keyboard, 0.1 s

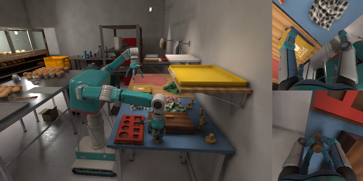R 105 531 622, -1 100 0, 55 0 84, 13, tips 0 -13 123, 13 0 123, 0 13 123, -13 0 123. L -22 348 1191, 0 100 0, -9 0 -100, 126, tips 0 73 123, 73 0 123, 0 -73 123, -73 0 123. Base. Camera 567, -1 38 93, 100 2 0

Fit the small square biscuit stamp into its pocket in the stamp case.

R> a4 r12 w2 q1 x12
